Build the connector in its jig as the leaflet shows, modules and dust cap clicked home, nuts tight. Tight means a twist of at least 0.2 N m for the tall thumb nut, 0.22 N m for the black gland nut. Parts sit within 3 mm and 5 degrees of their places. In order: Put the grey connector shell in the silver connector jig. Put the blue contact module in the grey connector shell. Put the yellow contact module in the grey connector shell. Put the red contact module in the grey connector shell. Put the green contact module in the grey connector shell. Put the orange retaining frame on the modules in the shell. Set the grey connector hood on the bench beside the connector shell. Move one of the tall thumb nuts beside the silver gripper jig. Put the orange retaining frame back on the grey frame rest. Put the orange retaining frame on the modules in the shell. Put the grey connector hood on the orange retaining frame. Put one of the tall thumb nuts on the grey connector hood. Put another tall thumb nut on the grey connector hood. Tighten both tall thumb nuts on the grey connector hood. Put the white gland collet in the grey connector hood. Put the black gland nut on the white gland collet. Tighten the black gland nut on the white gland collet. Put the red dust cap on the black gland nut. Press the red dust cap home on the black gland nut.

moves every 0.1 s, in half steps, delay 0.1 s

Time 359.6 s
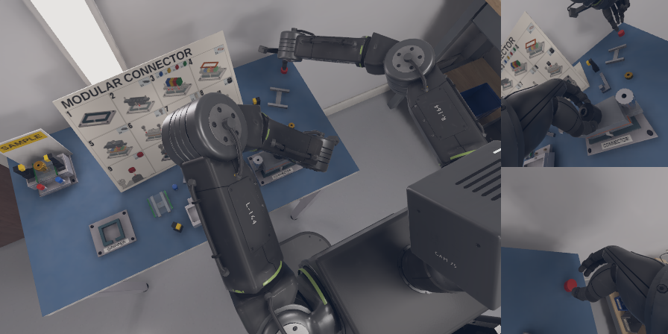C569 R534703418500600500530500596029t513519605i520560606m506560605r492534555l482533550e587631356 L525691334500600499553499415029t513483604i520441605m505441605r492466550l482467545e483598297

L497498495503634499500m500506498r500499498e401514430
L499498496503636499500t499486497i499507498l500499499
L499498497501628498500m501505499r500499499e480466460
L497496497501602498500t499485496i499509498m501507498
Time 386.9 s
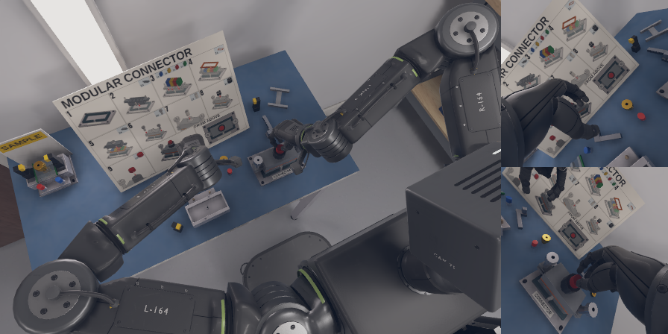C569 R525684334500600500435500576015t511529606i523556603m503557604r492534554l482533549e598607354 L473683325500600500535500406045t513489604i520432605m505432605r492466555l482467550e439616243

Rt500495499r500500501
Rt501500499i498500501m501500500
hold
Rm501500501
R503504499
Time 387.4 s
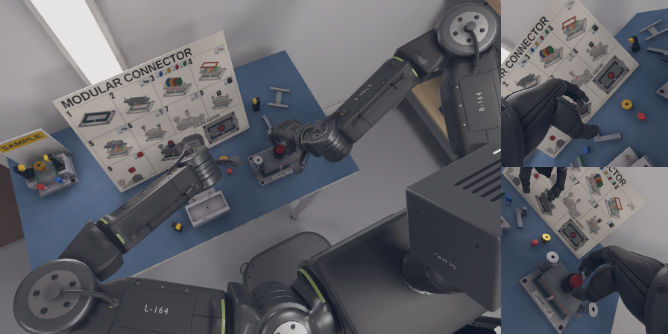C569 R525684334500600500435500576029t512518605i521560604m505560604r492534555l482533550e598607354 L473683325500600500535500406045t513489604i520432605m505432605r492466555l482467550e439616243

R500510500i499500501m501499501
R500512500
R500512500
R503510499
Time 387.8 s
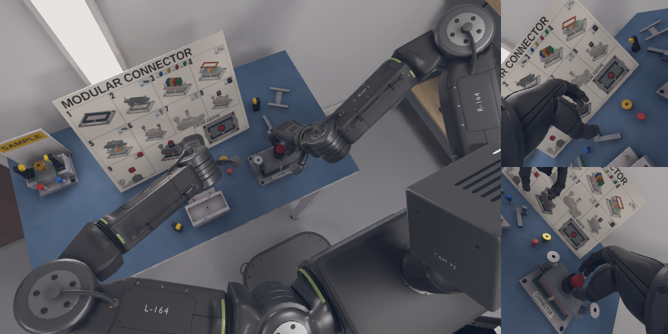C569 R525685334500600500435500576029t512519605i520560605m506560606r492534555l482533550e597608355 L473683325500600500535500406045t513489604i520432605m505432605r492466555l482467550e439616243

hold
hold
R503500499
Rt501507500i500494500m500494500
hold
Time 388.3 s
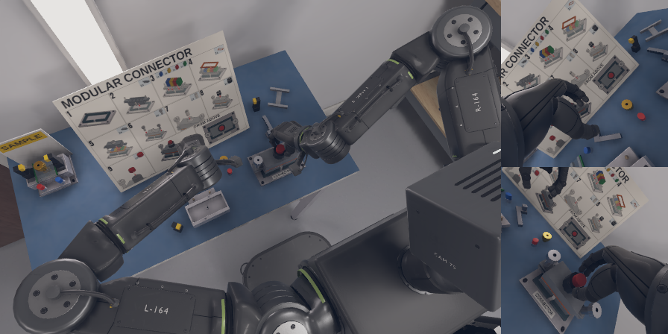C569 R525686334500600500435500576029t512519605i520560605m506559606r492534555l482533550e597609355 L473683325500600500535500406045t513489604i520432605m505432605r492466555l482467550e439616243

Rt501507500i500494500m500494500
Ri500494500m500496500
Rt500506498i500497499m499497498
Rt501513496i499494498m499494497r500500498l501500498
Rt502520493i498492497m499491496
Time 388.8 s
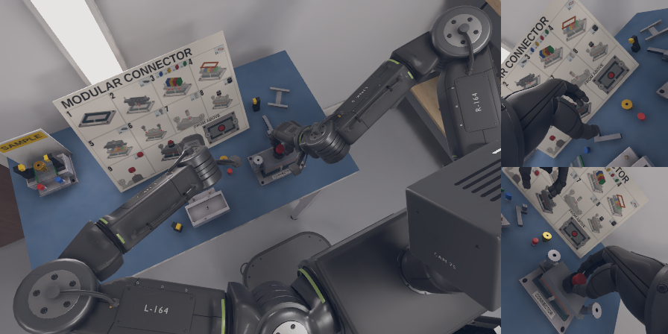C569 R525686334500600500435500576018t513524605i520554606m506554606r492534555l482533550e597609355 L473683325500600500535500406045t513489604i520432605m505432605r492466555l482467550e439616243

Ri498491497r500500497
Rt502519493i499490497m500491496l501500498
R502494501r500500498
R502492501r500500498l500500498
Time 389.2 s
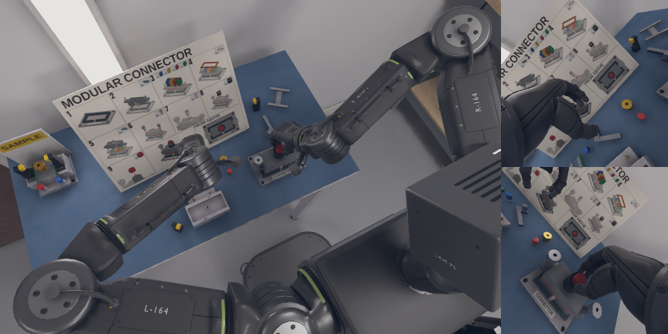C569 R525686334500600500435500576016t513526604i520554605m505554605r492534552l483533547e597609355 L473683325500600500535500406045t513489604i520432605m505432605r492466555l482467550e439616243

R502490501r500500498l500500498
R503490499
Rr500500498l500500498
hold
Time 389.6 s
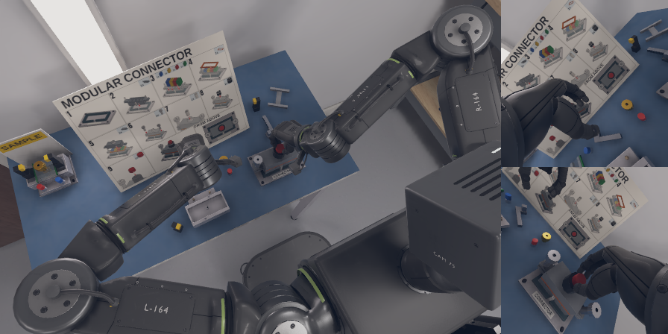C569 R525686334500600500435500576016t513526604i521554605m505554605r492534550l482533545e597609355 L473683325500600500535500406045t513489604i520432605m505432605r492466555l482467550e439616243

hold
Rr500501499l500501499
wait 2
R503502499
R503508499t501514496i498492498m500493498r500501499l500501500
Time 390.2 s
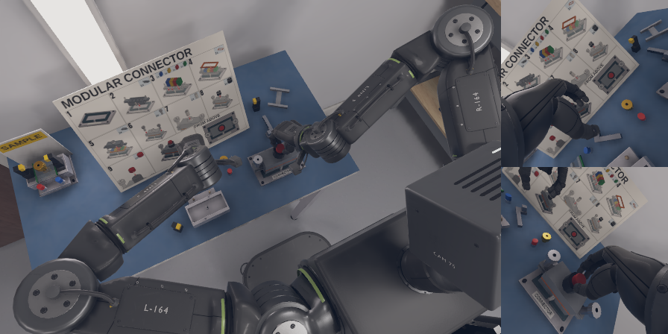C569 R525686334500600500435500576016t513526604i521554606m505554605r492534548l482534543e597609355 L473683325500600500535500406045t513489604i520432605m505432605r492466555l482467550e439616243

Rt500505499i499497499m500498499r500500499l500501500
Rt500499500i500501500m500501500r500499500l500499500
R503502499i500502500m500502500r500499501l500499500
Rt500499500i500502500m500502500
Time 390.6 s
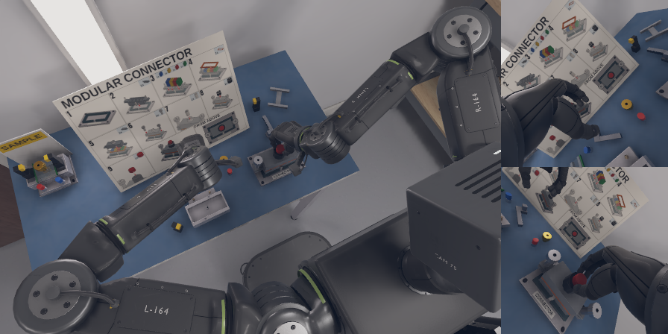C569 R525687334500600500435500576019t513523605i521555606m505555605r492534548l482534543e597610355 L473683325500600500535500406045t513489604i520432605m505432605r492466555l482467550e439616243

Rt500499500i500503500m500503500
Rt500495500i500505500m500504500r500500501l500500501
Ri500504500r500500503l501499502
Rt500497500l501499504
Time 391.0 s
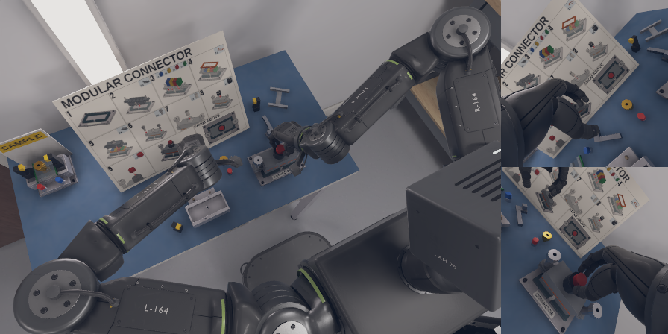C569 R525687334500600500435500576025t512521605i521559606m505558605r492534549l482534544e597610355 L473683325500600500535500406045t513489604i520432605m505432605r492466555l482467550e439616243

Ri499500500r500499503
R503496499r500500502
R503486499r500500502l500500501
R504474501t500499500i500502500m500502500r500500502l500500502e510478495
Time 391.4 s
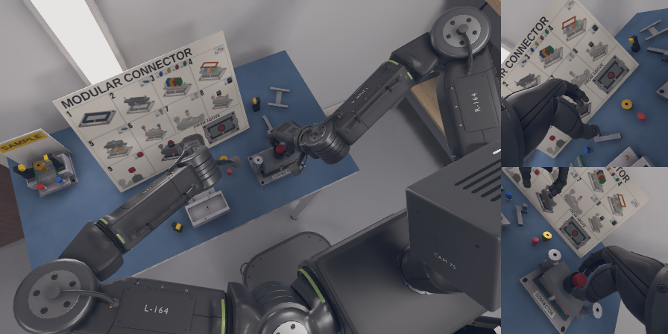C569 R525687334500600500435500576028t512519605i520560606m505559605r492533553l482533547e597610355 L473683325500600500535500406045t513489604i520432605m505432605r492466555l482467550e439616243

R517468514t500493500i500507500m500508500e531472495
R535470528t500492500i500508500m500508500r500500502
R557478550500498500500l500500501
R573488566
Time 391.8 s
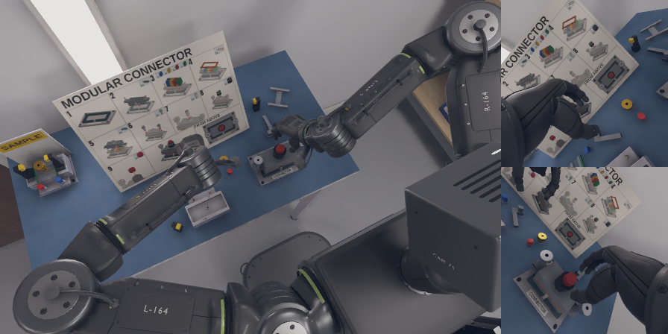C569 R528682337500600500435500576041t512513605i520566606m505567605r492533555l482533549e601606354 L473683325500600500535500406045t513489604i520432605m505432605r492466555l482467550e439616243

R585494576500496500500e626506493
R590498580e629510485
R588498579
R586500577500498500500e624536473
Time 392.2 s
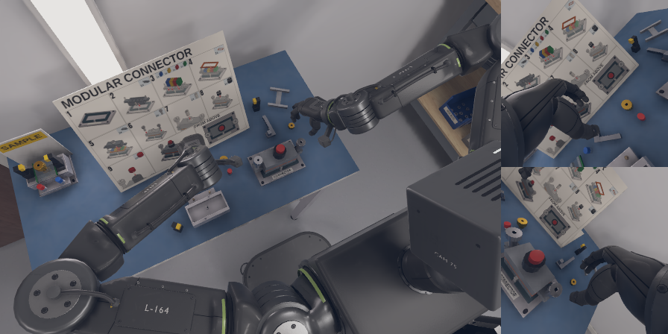C569 R542681350500600500434500575044t512511605i520568606m505568605r492533555l482533550e622607354 L473683325500600500535500406045t513489604i520432605m505432605r492466555l482467550e439616243

R580500572500498500500e615544470
R573500566500498500500e598552469
R564500557e577542470
R554504547
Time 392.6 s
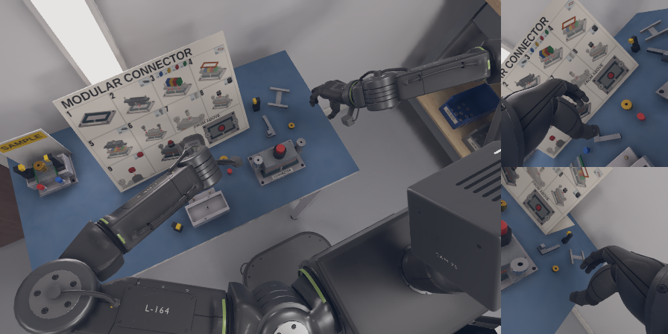C569 R555681363500600499433500574044t512511605i520568606m505568605r492533555l482533550e642613349 L473683325500600500535500406045t513489604i520432605m505432605r492466555l482467550e439616243

R541508536
R528512524
R517508514
hold
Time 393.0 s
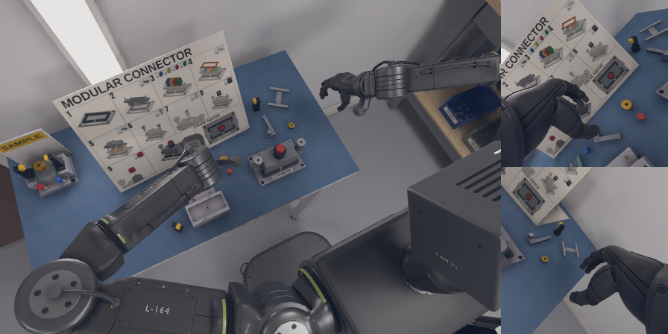C569 R562683369500600499433500574044t512511605i520568606m505568605r492533555l482533550e650618345 L473683325500600500535500406045t513489604i520432605m505432605r492466555l482467550e439616243

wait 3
R501500498
R501500498500498500500
hold
hold
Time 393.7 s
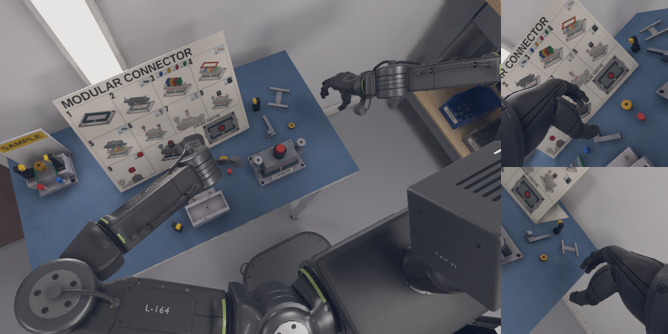C569 R562683369500600500432500574044t512511605i520568606m505568605r492533555l482533550e651618345 L473683325500600500535500406045t513489604i520432605m505432605r492466555l482467550e439616243

hold
hold
hold
hold
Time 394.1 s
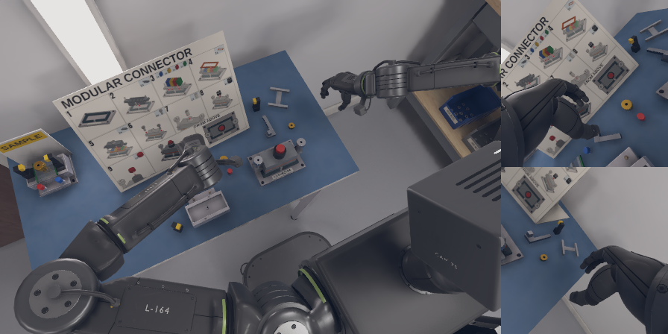C569 R562683369500600500432500573044t512511605i520568606m505568605r492533555l482533550e651618345 L473683325500600500535500406045t513489604i520432605m505432605r492466555l482467550e439616243

hold
hold
hold
hold
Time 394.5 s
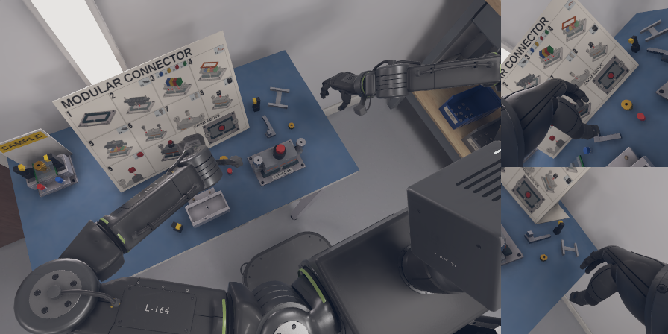C569 R562683369500600500432500573044t512511605i520568606m505568605r492533555l482533550e651618345 L473683325500600500535500406045t513489604i520432605m505432605r492466555l482467550e439616243

done
